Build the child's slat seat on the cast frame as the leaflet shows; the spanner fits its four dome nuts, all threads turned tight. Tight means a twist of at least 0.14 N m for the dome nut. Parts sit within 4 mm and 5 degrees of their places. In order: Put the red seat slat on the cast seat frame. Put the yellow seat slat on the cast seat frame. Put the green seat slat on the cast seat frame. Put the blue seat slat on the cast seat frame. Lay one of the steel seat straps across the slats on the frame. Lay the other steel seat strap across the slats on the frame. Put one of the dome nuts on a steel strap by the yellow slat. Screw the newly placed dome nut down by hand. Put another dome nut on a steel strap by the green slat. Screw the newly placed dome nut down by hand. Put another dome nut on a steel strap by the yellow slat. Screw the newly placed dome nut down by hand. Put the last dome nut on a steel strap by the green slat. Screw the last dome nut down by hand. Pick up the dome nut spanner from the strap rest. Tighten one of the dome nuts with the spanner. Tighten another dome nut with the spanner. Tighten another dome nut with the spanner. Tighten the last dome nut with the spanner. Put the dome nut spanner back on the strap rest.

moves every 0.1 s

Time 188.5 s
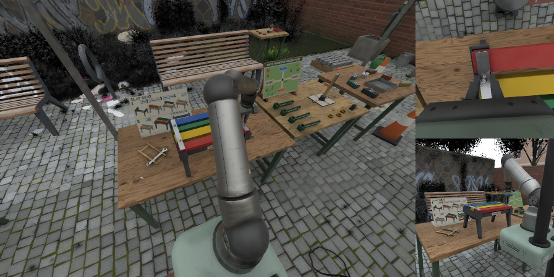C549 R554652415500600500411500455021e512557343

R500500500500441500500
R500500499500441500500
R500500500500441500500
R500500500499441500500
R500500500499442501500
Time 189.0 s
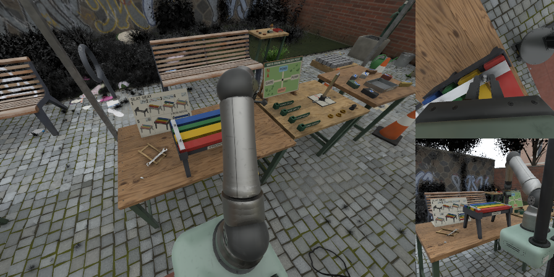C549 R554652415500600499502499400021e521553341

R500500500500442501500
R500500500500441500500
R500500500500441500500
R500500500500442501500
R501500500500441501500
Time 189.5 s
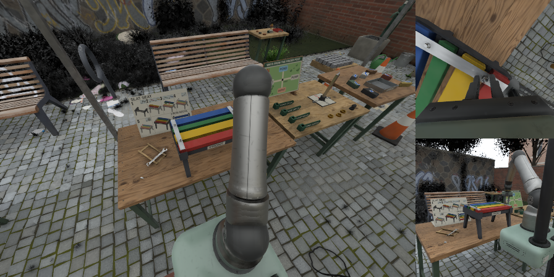C549 R554652415500600500586500448021e531550339

R500500500500441500500
R500500500500442500500
R500500500500441500500
R500500500500441500500
R500500500500442500500
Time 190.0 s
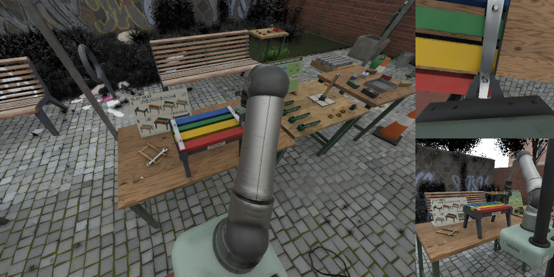C549 R554652415500600500577500564021e540549337

R500500500500442500500
R500500500500441500500
R500500500499441500500
R500500500499441500500
R500500500500441501500
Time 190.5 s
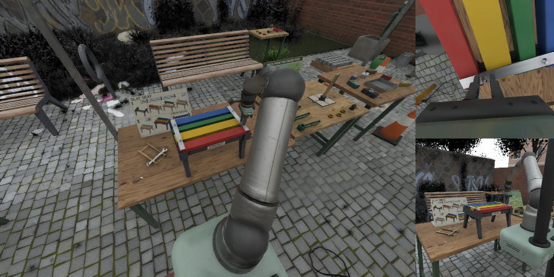C549 R554652415500600499475501597021e549550335

R500500500500442501500
R500501500500442500500
R499500500500441500500
R500500499500452501500
R500500500500476501500
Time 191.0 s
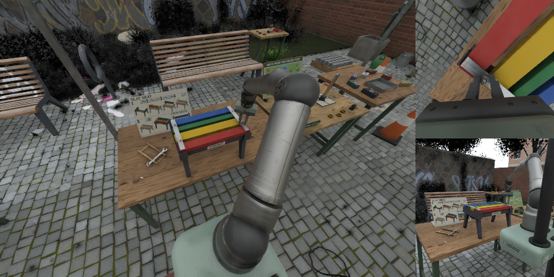C549 R554652415500600499406500534021e558553334

hold
hold
hold
R501500500500500500479
hold
hold
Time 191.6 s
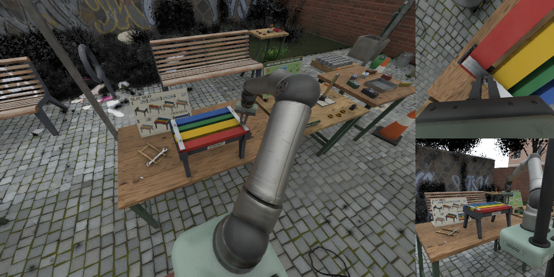C549 R555652415500600499405500532012e559553334

hold
R499500500500511500500
R499500500500533500500
R499500500500549500500
R499500500500554499500
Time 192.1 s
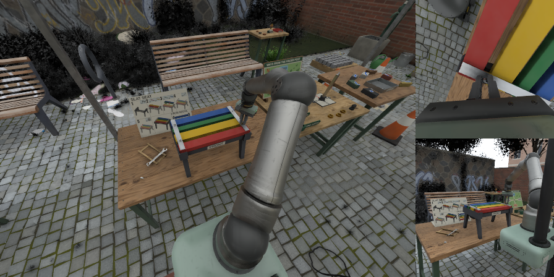C549 R554652415500600500428500569012e555552334

R499500500500555499500
R499500500500555499500
R499500500500555500500
R499500500500555500500
R499500500500556500500
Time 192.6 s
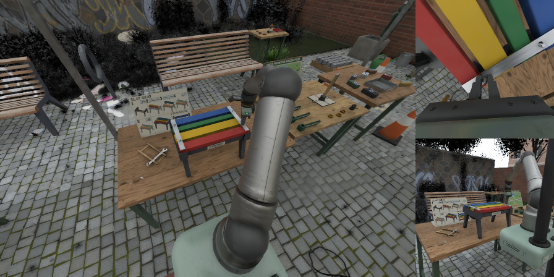C549 R554652415500600500524500597012e546550336

R499500500500556500500
R499500500500555500500
R499500500500555500500
R499500499499555500500
R499500499499555500500
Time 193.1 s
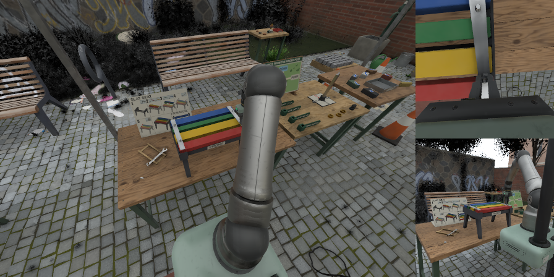C549 R554652415500600500596500527012e537550337

R499500499500555500500
R499500499500555500500
R499500499500555500500
R499500499499555500500
R499500499499555500500
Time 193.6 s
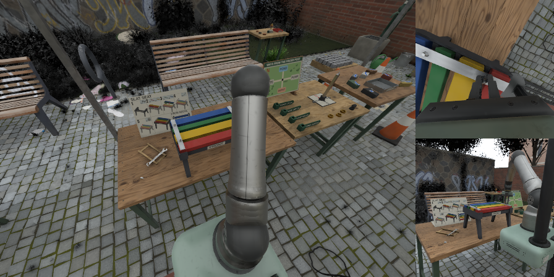C549 R555652415500600500571500429012e529551339

R499500500500555500500
R499500500500555500500
R499500500500555500500
R499500500500555500500
R499500500500556500500
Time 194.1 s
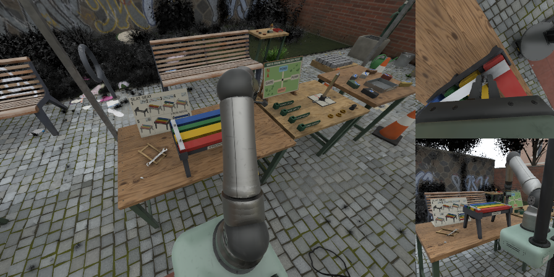C549 R555652415500600500474500403012e520553341

R499500500500555500500
R499500500500555499500
R499500500500555499500
R499500500500555500500
R499500500500545500500
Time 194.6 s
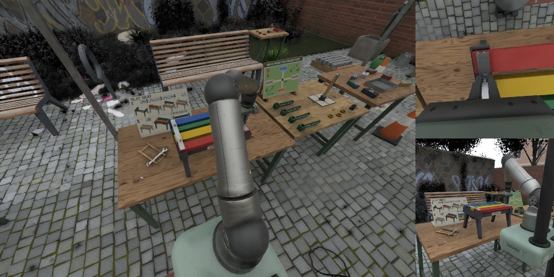C549 R555652415500600500406500465012e512558343

R499500500500523500500
hold
hold
R499500500500499500510
hold
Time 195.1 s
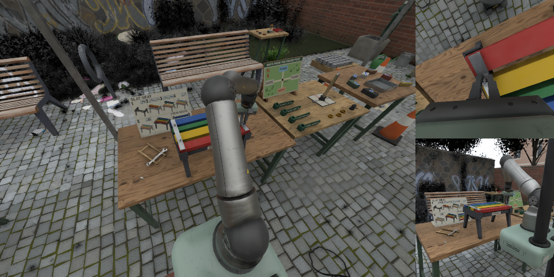C549 R554652415500600500400500496012e510559344

hold
hold
hold
R500496500
R500491500
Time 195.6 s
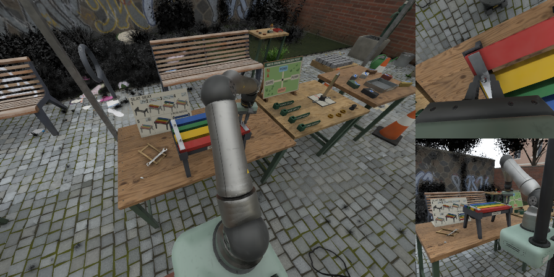C549 R554651415500600500400500495022e510558344

R500489500
R500491500
R500495500
hold
hold
hold
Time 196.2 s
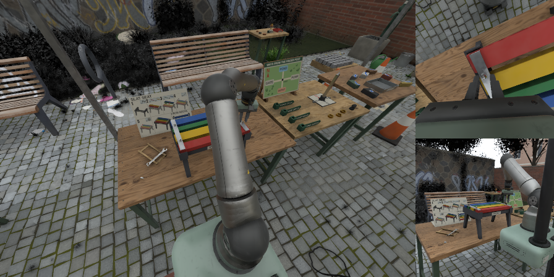C549 R554648415500600500400500495022e510557343

Re505497498
Re515491496
Re521488494
Re523489494
Re522490494
